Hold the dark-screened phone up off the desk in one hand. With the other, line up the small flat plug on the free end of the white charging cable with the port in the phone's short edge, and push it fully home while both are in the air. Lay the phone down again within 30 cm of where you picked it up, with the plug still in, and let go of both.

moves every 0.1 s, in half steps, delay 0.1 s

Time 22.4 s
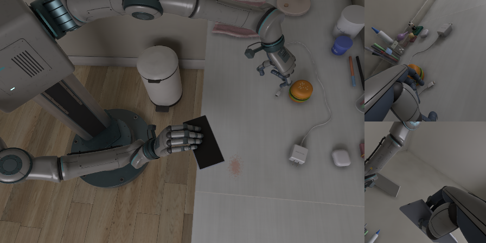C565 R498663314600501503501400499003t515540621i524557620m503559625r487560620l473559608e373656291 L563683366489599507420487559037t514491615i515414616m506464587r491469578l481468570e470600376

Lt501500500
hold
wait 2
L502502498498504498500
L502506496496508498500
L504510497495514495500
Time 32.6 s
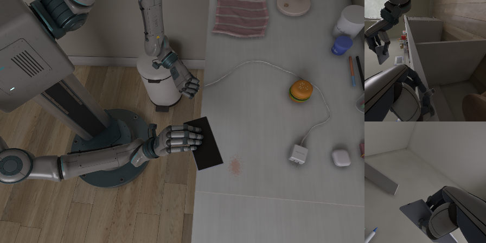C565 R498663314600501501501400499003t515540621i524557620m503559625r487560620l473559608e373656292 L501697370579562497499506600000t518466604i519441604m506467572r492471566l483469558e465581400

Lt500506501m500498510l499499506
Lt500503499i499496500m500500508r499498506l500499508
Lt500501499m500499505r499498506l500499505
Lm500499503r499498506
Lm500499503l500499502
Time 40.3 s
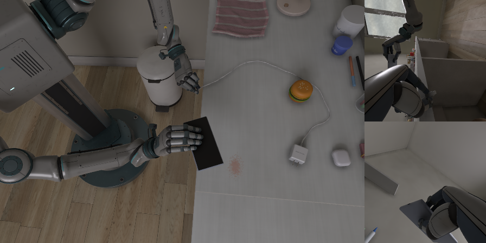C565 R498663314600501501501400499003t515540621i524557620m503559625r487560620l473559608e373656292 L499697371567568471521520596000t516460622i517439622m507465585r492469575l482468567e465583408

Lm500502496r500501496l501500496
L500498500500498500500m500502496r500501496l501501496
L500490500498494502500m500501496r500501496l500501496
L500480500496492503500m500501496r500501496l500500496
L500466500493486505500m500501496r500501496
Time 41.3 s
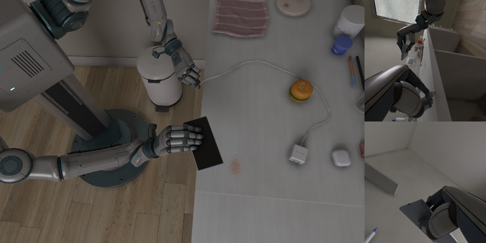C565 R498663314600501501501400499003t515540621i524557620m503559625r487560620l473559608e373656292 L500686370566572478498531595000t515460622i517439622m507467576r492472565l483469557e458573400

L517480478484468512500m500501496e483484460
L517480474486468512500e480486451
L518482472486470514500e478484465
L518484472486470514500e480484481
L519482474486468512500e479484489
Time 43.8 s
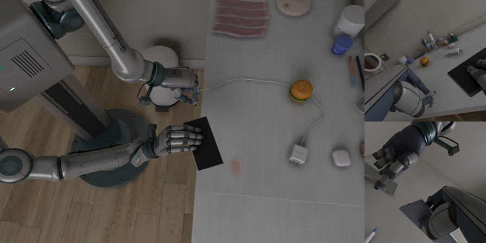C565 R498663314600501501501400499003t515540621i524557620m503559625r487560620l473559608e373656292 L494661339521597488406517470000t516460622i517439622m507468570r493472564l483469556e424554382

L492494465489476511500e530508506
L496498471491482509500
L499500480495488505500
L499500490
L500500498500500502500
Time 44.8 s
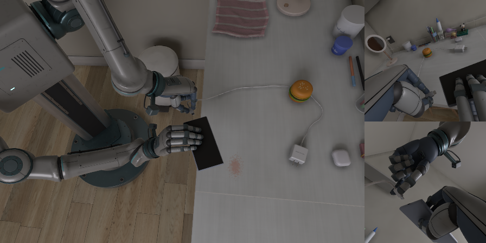C565 R498663314600501501501400499003t515540621i524557620m503559625r487560620l473559608e373656292 L492660331515597483412505452000t516460622i517439622m507468570r493472564l483469556e429556383

L503498488493494505500
L501498492
hold
hold
hold
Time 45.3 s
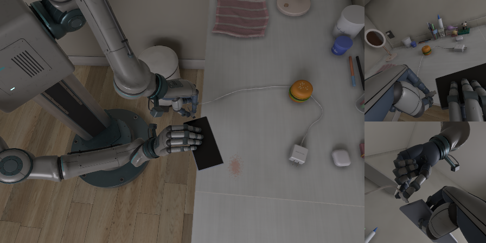C565 R498663314600501501501400499003t515540621i524557620m503559625r487560620l473559608e373656292 L493660329512597479414500449000t516460622i517439622m507468570r493472564l483469556e432557383

L500500500500502502500
L500500498500502504500
L502500496
L500502496
L498500498
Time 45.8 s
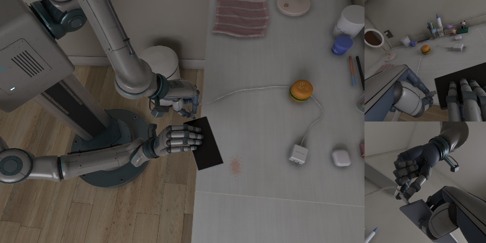C565 R498663314600501501501400499003t515540621i524557620m503559625r487560620l473559608e373656292 L493660328511597479414499449000t516460622i517439622m507468570r493472564l483469556e433557383

L496500498
L494500497
hold
L500500500500508500500
L502500500500516500500
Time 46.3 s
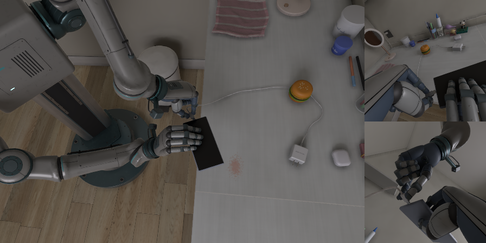C565 R498663313600501501501400499003t515540621i524557620m503559625r487560620l473559608e373656292 L492660327511597479413499450000t516460622i517439622m507468570r493472564l483469556e433557383

L504500500500520500500
L504498499498522500500
L504498497498522500500
L504500497500520500500
L507500495500512500500
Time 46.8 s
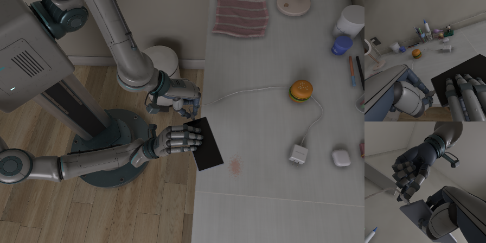C565 R498663313600501501501400499003t515540621i524557620m503559625r487560620l473559608e373656292 L493660327506597477406499467000t516460622i517439622m507468570r493472564l483469556e434557388

L505500493500506500500
L503500494
hold
L500498498
hold
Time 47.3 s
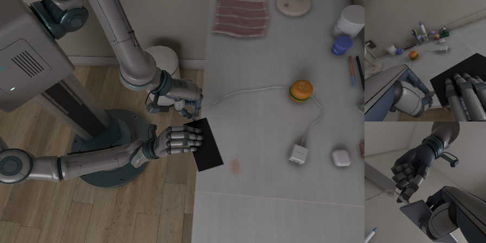C565 R498663313600501501501400499003t514540621i524557620m503559625r487560620l473559608e373656292 L494660327505597477404499471000t515459621i517439622m507468570r493472564l483469556e435557389

Lt505478489i504526490r499499499l500500501
Lt506469483i506535484
L500500496500498500500t507468481i507536482
L501498494t506467481
L501498492502498500500t507467481
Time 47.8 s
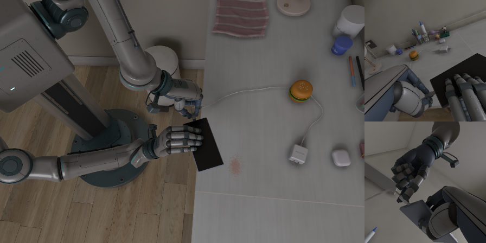C565 R498663313600501500501400499003t514540621i524557620m503559625r487560620l472560608e373656292 L494660327505597478404499471000t515460622i516440622m507468570r492471564l483469557e435557389

L501500490502496500500
L500500488500494500500
L501498488
Rt505507499m502498498r500496499l501498500 L501498490
Rt508510498m502499498r501495498 L503500490498506500500t509466480i507535483
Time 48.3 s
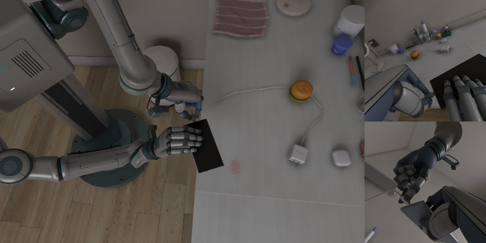C565 R498663312600501500501400499004t512539622i524557620m503559624r487560620l472559608e373656292 L494660325506598479405498468000t513460622i516440622m507468570r492471564l483469557e435558387

Rt511515496m502500498r501493497l500499500 L503500490500510500500
Rt512523492m500499499r501498499 L503498490500506500500
Rt510529487m499499500r500502501 L501498490
Rt508533483r499505502 L501498488498498500500
L501498488498496500500
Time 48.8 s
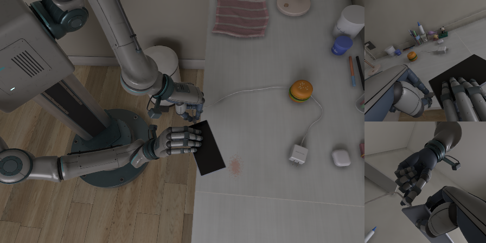C565 R498663312600501500501400499004t518537624i524555619m504558622r488556619l472558608e373656292 L495660324505598478404498471000t513460622i516440622m507468570r492471564l483469557e436558387

Le496500485
Rt498507496r500499500 L501500492
Rt497511493 Lt512466480
Rt497516490m500498500 L501500494500500500500
Rt503524486m500499500
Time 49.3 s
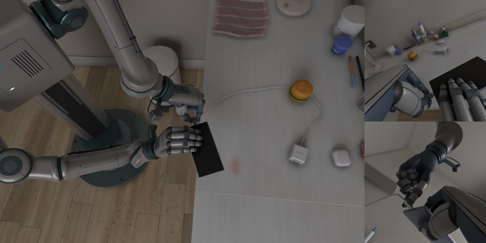C565 R498663313600501500501400499006t512534623i523553619m504558623r487558620l472558608e373656292 L495660323505597478405498470000t512460622i516440622m507468570r492471564l483469557e436558385

Rt507531483
Rt510531483m500501500
Rt510525488i498490496
Rt510518494i497487494r500499499l501500500
Rt511519492m500499499r501499499l500502500 Lt513466479
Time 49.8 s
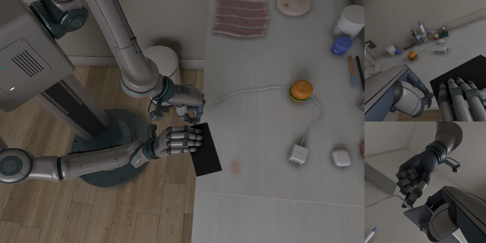C565 R498663313600501500501400499004t513537621i524555620m504558623r487559620l472559608e373656292 L495660323505598478405498470000t512460622i516440622m507468570r492471564l483469557e436558385

Rt511519492m500498499r501499498l500501500 L499498496
Rm500499500r500500499
Rt507519492r500500501l500499500
Rt505519492i497487494
Rt503519493r500500501
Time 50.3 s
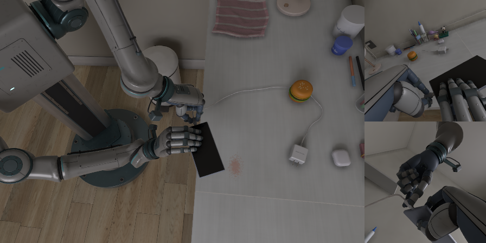C565 R498663313600501500501400499004t517537622i523555619m504557623r488558619l473559608e373656292 L495660323505598478405498470000t514460622i516440622m507468570r492471564l483469557e436558385

hold
hold
hold
L500500498500498500500
L500500496i507534484
L501502494502498500500
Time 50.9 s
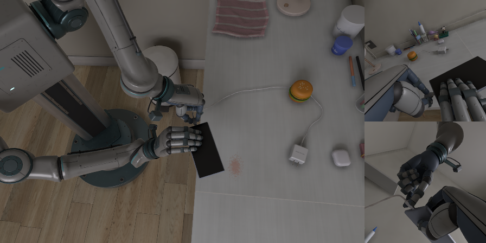C565 R498663313600501500501400499004t515537622i520555619m504557623r488558620l473559608e373656292 L495660323505598478405498469000t515460622i516440622m507468570r492471564l483469557e436558385

L501502492502496500500
L501500492
L501500492
L503500492
L503500490
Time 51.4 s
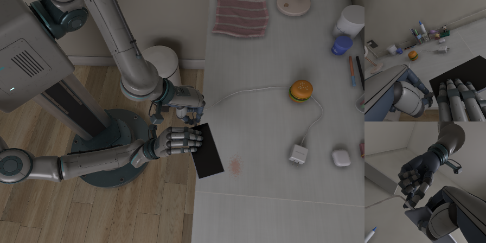C565 R498663313600501500501400499004t514537622i520555619m504557623r488558620l473559608e373656292 L495661322505598480405498468000t515460622i516440622m507468570r492471564l483469557e436559383

hold
hold
hold
L501498494
L501500492
L501500490
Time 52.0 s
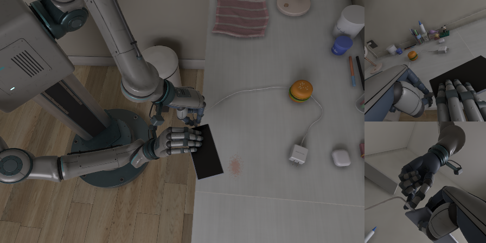C565 R498663312600501500501400499004t514537622i520555619m504557623r488558620l473559608e373656292 L495661321505598480405498468000t515460622i516440622m507468570r492471564l483469557e437559383

L501500488500498498500
L501500488
L501500490500502500500
L503500490
L503500490498498500500
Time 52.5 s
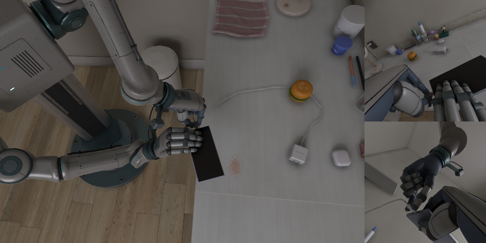C565 R498663312600501500501400499005t514536622i520555619m504557623r488558620l473559608e373656292 L496661320505598480405499468000t515460622i516440622m507468570r492471564l483469557e437560381

hold
hold
hold
hold
L498498500
L498498504
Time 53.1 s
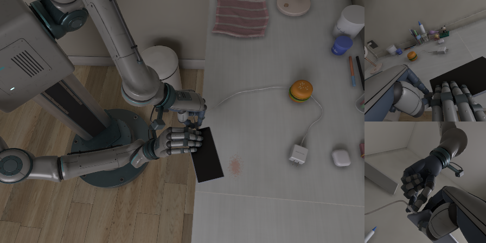C565 R498663312600501500501400499005t514536622i520555619m504557623r488558620l473559608e373656292 L496661319506598480406499467000t515460622i516440622m507468570r492471564l483469557e437560381

L497500508
L499500508
L499500506
hold
hold
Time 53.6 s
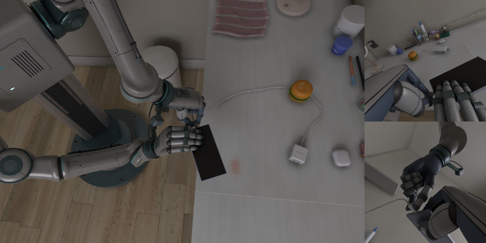C565 R498663313600501501501400499005t515536623i520555619m504557623r488558620l473559608e373656292 L495661321506598480406499467000t518460622i516440622m507468570r492471564l483469557e436559383

hold
Rt503522490i500486494
Rt503523489
hold
Rt502523489i497486493
hold
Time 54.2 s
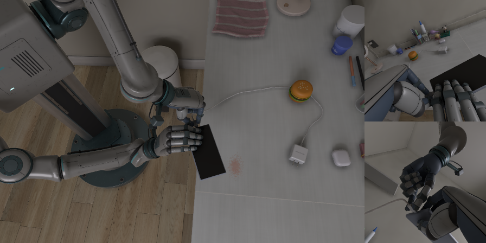C565 R498663313600501501501400499004t516537622i524555620m504557623r488558620l473559608e373656292 L495661321506598480406499467000t518460622i516440622m507468570r492471564l483469557e436559382

Rm500500499
Ri496485493 Lt506466479
hold
hold
Rt503522489m500499501 Lt503481492i503518494r500500499
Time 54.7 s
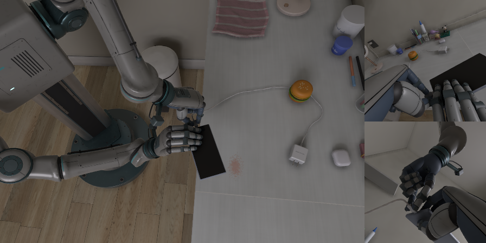C565 R498663313600501501501400499004t515537622i525554619m504558622r488558620l473559608e373656292 L495661321506598480406499467000t517460622i516440622m507468570r492471564l483469557e436559382

Rr499500499 Lt501500500i500501500r500501500l500500499
Rt503523489r499499499 Lt501502500i500498500r499500500l499500500
Rt502523489 Lt501504500i499496501r500499500l500500501
Rm501499500 Lt500510499i499493501m500500503r500500503l501500504
Rt501523489m501498499r501499500 Lt499509499i499493501m500501507r500500503l500499505
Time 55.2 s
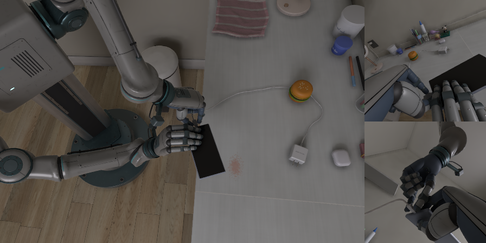C565 R498663314600501501501400499004t516537622i525554619m504558624r487558619l473559608e373656292 L495661321506598480406499467000t517465622i515435623m507468571r492471565l482469557e436559382

Lt499506500i500498500m500498510r500501506l500500506
Lt498502500i500501500m500498507r499498508l500499509
Li500502500m500499504l500499508
Lm499499503r500498505l500499504
Li500501500m499499503r500499503l500499502
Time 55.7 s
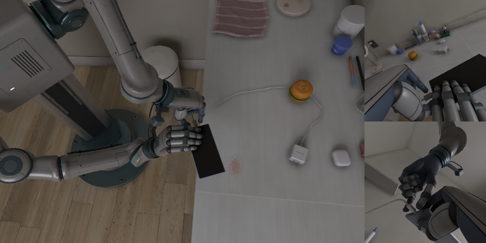C565 R498663314600501501501400499004t516537622i525554619m505557623r488558619l473559608e373656292 L495661321506598480406499467006t515471622i515434623m507467580r491470575l482468567e436559382

L500500502496500500500m500499503l500499502
L498502504490500499500m500499503l500499503
L497502508486500496500m500499503l500500503
L497502508484500496500m500498504l500500501
L497502508482500496500l500500501
